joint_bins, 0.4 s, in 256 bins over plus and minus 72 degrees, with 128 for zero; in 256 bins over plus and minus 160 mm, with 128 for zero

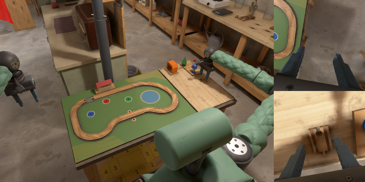R joints 89 78 -86 93 90 -93 104, 719 -671 47, 0 0 -100, 100 1 0, 54. L joints 149 68 -123 106 116 -106 37, 621 477 365, 0 0 -100, -1 100 0, 54. Torso joints 445. Base. Camera -121 265 965, 67 -29 -68, -41 -91 -2

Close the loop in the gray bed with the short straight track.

128 128 128 128 128 128 128 126 128 128 128 128 128 128 128 126 128 128 128 128
